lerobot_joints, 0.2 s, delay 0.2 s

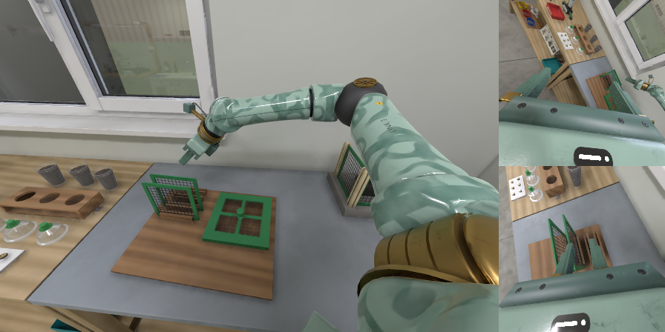R joints 124 53 -116 98 104 -43 -158, 648 -231 223, 59 38 -72, 56 -82 3, 28. L joints 3 71 88 143 -111 123 17, 303 365 424, 84 -22 -50, 1 -91 42, 110. Torso joints 250. Base. Head -42 35. Camera 169 -59 521, 60 -55 -58, -67 -74 0
{"right_j1.pos": 123.8, "right_j2.pos": 52.8, "right_j3.pos": -116.4, "right_j4.pos": 97.8, "right_j5.pos": 103.6, "right_j6.pos": -42.6, "right_j7.pos": -157.8, "right_grip.pos": 25, "left_j1.pos": 3.4, "left_j2.pos": 71.4, "left_j3.pos": 87.6, "left_j4.pos": 142.5, "left_j5.pos": -111.5, "left_j6.pos": 123.4, "left_j7.pos": 17.1, "left_grip.pos": 100, "t1.pos": 250.4, "forward.pos": 0.0, "left.pos": 0.0, "turn_left.pos": 0.0, "pan.pos": -42.4, "tilt.pos": 35.2}

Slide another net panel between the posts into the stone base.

{"right_j1.pos": 121.6, "right_j2.pos": 50.8, "right_j3.pos": -115.4, "right_j4.pos": 99.6, "right_j5.pos": 101.5, "right_j6.pos": -40.9, "right_j7.pos": -157.7, "right_grip.pos": 25, "left_j1.pos": 3.4, "left_j2.pos": 71.4, "left_j3.pos": 87.5, "left_j4.pos": 142.5, "left_j5.pos": -111.4, "left_j6.pos": 123.4, "left_j7.pos": 17.0, "left_grip.pos": 100, "t1.pos": 250.4, "forward.pos": -0.1, "left.pos": -0.2, "turn_left.pos": 0.0, "pan.pos": -42.4, "tilt.pos": 35.2}
